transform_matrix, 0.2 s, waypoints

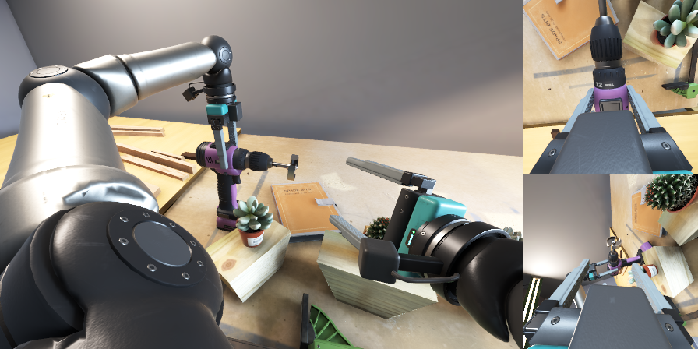R 305 245 280, 26 93 -25, -34 -15 -93, 80. L 253 557 218, 4 -5 -100, -73 -68 0, 59. Camera 57 76 477, 44 73 -52, 86 -52 0
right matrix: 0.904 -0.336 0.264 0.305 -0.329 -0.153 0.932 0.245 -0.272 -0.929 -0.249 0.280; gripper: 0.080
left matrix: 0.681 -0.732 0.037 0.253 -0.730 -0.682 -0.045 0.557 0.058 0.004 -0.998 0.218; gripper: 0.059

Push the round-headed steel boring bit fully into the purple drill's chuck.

right matrix: 0.904 -0.337 0.263 0.305 -0.329 -0.155 0.932 0.234 -0.273 -0.929 -0.251 0.286
left matrix: 0.786 -0.616 0.047 0.240 -0.616 -0.787 -0.031 0.560 0.056 -0.005 -0.998 0.218; gripper: 0.049
